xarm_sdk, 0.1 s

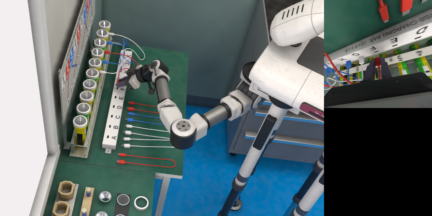R 780 135 851, 71 20 -67, -26 97 1, 16. Base. Camera 24 1297 2285, 28 -60 -75, -84 -53 12
arm.set_servo_cartesian([780.2, 134.6, 850.7, 179.2, 47.6, -165.6])
arm.set_gripper_position(124)
base.move(0.0, 0.0, 0.0)

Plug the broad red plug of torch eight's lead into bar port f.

arm.set_servo_cartesian([781.1, 134.6, 845.6, 180.1, 47.7, -164.9])
arm.set_gripper_position(3)
